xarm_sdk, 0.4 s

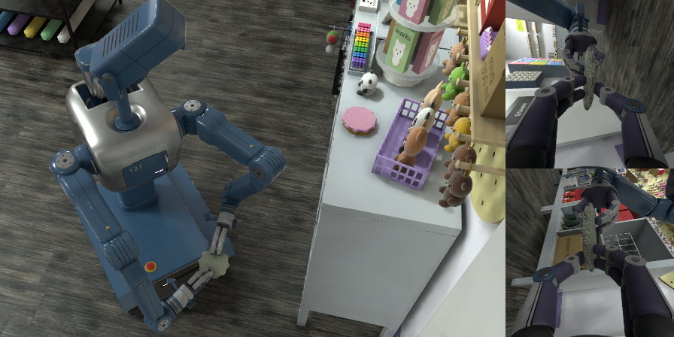R 474 55 494, -26 97 1, 10 2 100, 6, tips 0 -12 145, 12 11 146, -12 12 146. L 417 118 507, 68 -69 -25, -21 15 -97, 8, tips 0 12 146, 12 -12 148, -12 -14 146. Camera 1256 -254 2216, -51 32 -80, 51 86 1
right.set_servo_cartesian([473.8, 54.6, 493.8, 89.6, -5.7, -164.9])
right.set_gripper_position(41)
right.move_thumb(0.0, -11.5, 144.8)
right.move_index(11.5, 11.5, 146.0)
right.move_middle(-11.5, 11.8, 146.0)
left.set_servo_cartesian([417.4, 117.8, 506.6, -104.4, -2.5, -134.8])
left.set_gripper_position(55)
left.move_thumb(0.0, 12.3, 146.0)
left.move_index(11.5, -12.0, 147.6)
left.move_middle(-11.5, -13.9, 146.4)

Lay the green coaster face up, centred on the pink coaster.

right.set_servo_cartesian([473.8, 54.7, 493.9, 89.6, -5.7, -164.9])
right.set_gripper_position(108)
right.move_thumb(0.0, -17.5, 144.8)
right.move_index(11.5, 17.5, 146.2)
right.move_middle(-11.5, 17.7, 146.1)
left.set_servo_cartesian([417.3, 117.7, 506.6, -104.4, -2.5, -134.8])
left.set_gripper_position(0)
left.move_thumb(0.0, 4.9, 143.1)
left.move_index(11.5, -4.3, 144.9)
left.move_middle(-11.5, -10.3, 145.6)
